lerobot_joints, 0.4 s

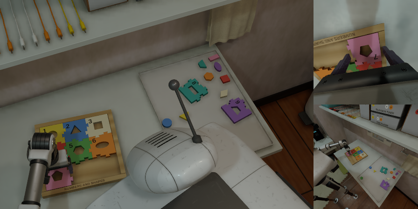R joints -87 92 88 125 88 91 165, 600 163 52, 1 1 -100, 39 92 1, 95. Torso joints 536. Base. Camera -118 264 1426, 45 -34 -83, -60 -80 1
{"j1.pos": -87.0, "j2.pos": 91.7, "j3.pos": 87.7, "j4.pos": 125.3, "j5.pos": 87.9, "j6.pos": 90.7, "j7.pos": 164.6, "grip.pos": 86, "t1.pos": 535.8, "forward.pos": 0.0, "left.pos": 0.0, "turn_left.pos": 0.0}

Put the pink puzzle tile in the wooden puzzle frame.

{"j1.pos": -84.8, "j2.pos": 91.8, "j3.pos": 87.8, "j4.pos": 123.8, "j5.pos": 87.9, "j6.pos": 90.7, "j7.pos": 164.0, "grip.pos": 51, "t1.pos": 535.8, "forward.pos": -0.1, "left.pos": 0.0, "turn_left.pos": 0.0}
